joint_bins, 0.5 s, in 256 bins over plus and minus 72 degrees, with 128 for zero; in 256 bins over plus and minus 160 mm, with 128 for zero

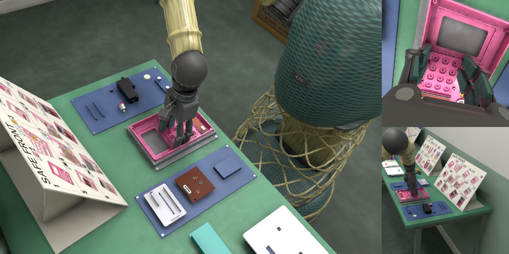R joints 134 28 46 119 -70 -55 74, 645 -68 28, 14 -1 -99, -3 -100 0, 61. Torso joints 443. Camera 1017 394 799, -43 -46 -78, -79 60 8

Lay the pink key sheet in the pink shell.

128 128 129 128 128 127 129 174 128
